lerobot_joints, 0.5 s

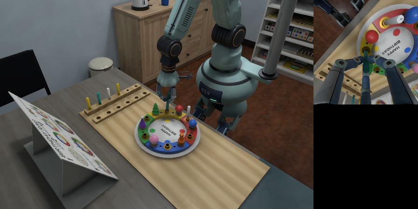R joints 6 13 130 2 28 -25, 338 -34 121, 0 0 -100, 96 29 0, 8, tips 0 -12 146, 12 6 146, -9 6 146. Torso joints 236. Base. Camera 934 518 744, -54 -56 -63, -72 69 0
{"j1.pos": 5.6, "j2.pos": 13.0, "j3.pos": 129.7, "j4.pos": 2.3, "j5.pos": 27.8, "j6.pos": -24.6, "grip.pos": 6, "thumb_x.pos": 0.0, "thumb_y.pos": -12.3, "thumb_z.pos": 145.6, "index_x.pos": 11.5, "index_y.pos": 6.4, "index_z.pos": 146.2, "middle_x.pos": -8.9, "middle_y.pos": 5.6, "middle_z.pos": 146.1, "t1.pos": 235.8, "forward.pos": 0.0, "left.pos": 0.0, "turn_left.pos": 0.0}

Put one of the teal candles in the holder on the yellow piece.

{"j1.pos": 5.5, "j2.pos": 14.6, "j3.pos": 129.9, "j4.pos": 2.4, "j5.pos": 25.9, "j6.pos": -24.7, "grip.pos": 0, "thumb_x.pos": 0.0, "thumb_y.pos": -4.8, "thumb_z.pos": 141.9, "index_x.pos": 2.1, "index_y.pos": 1.1, "index_z.pos": 141.5, "middle_x.pos": 0.8, "middle_y.pos": 0.9, "middle_z.pos": 140.9, "t1.pos": 235.8, "forward.pos": 0.0, "left.pos": 0.0, "turn_left.pos": 0.0}
